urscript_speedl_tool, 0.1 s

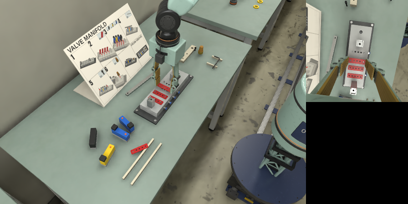R 54 776 727, 0 100 0, 83 0 -56, 71. Camera 1733, 0 78 63, 100 0 0

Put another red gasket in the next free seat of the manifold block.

speedl(in_tool([0.002, -0.001, 0.025, 0.00, 0.00, 0.00]), a=5)
rq_move(161)
